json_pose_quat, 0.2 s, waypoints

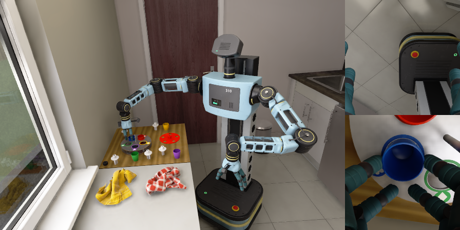R 457 -511 771, 0 0 -100, 59 81 0, 38, tips 19 -26 131, 19 28 131, -19 14 128, -19 -13 128. L 390 197 719, 0 0 -100, 0 -100 0, 112, tips 19 66 131, 19 -66 131, -19 -66 131, -19 66 131. Base. Camera 1186 568 1493, -67 -61 -42, -65 76 -8
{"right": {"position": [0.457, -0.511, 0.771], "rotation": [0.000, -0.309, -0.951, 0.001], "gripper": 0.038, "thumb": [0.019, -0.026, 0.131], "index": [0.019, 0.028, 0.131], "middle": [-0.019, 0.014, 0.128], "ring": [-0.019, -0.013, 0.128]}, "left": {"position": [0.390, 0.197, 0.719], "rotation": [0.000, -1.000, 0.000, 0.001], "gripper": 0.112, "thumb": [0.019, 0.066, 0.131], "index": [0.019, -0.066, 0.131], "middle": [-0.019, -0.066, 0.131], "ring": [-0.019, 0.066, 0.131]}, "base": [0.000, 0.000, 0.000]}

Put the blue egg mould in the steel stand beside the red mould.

{"right": {"position": [0.457, -0.512, 0.769], "rotation": [-0.001, -0.309, -0.951, 0.001], "gripper": 0.023, "thumb": [0.019, -0.025, 0.131], "index": [0.019, 0.029, 0.131], "ring": [-0.019, -0.012, 0.128]}, "left": {"position": [0.390, 0.198, 0.718]}}
